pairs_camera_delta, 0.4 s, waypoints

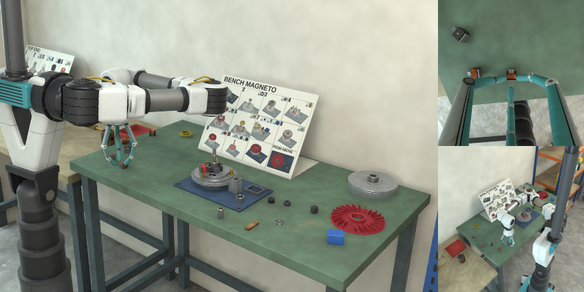R -346 54 1866, -1 93 38, 24 37 -90, 27, tips 0 -19 199, 18 11 199, -17 10 199. Base. Camera 791, 1 -92 -38

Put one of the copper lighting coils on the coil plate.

position x=+0 y=+4 z=+1 grip=-4 thumb thumb_x=+0 thumb_y=-1 thumb_z=+0 index index_x=+0 index_y=+0 index_z=+0 middle middle_x=+7 middle_y=-4 middle_z=+0
